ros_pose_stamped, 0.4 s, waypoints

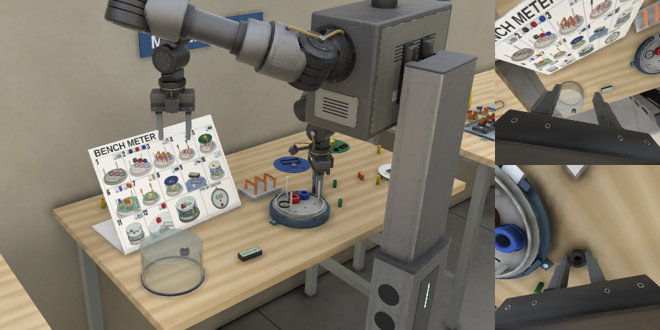R 302 -147 20, 0 0 -100, 77 -64 0, 30. L 431 340 318, 0 1 -100, -71 -71 0, 60. Base. Camera -636 1223 893, 61 -67 -43, -73 -68 1
right_pose: {position: {x: 0.3025, y: -0.1467, z: 0.0200}, orientation: {x: 0.905, y: 0.425, z: -0.003, w: 0.000}}
right_gripper: {position: 0.0302}
left_pose: {position: {x: 0.4308, y: 0.3404, z: 0.3176}, orientation: {x: -0.924, y: 0.383, z: 0.002, w: 0.002}}
left_gripper: {position: 0.0600}
base: {forward: 0.0000, left: 0.0000, turn_left: 0.000}

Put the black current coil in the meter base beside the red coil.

right_pose: {position: {x: 0.3027, y: -0.1397, z: 0.0500}, orientation: {x: 0.905, y: 0.425, z: 0.002, w: 0.002}}
right_gripper: {position: 0.0003}
left_pose: {position: {x: 0.4302, y: 0.3396, z: 0.3180}, orientation: {x: -0.923, y: 0.384, z: 0.001, w: 0.004}}
base: {forward: 0.0003, left: 0.0000, turn_left: -0.001}
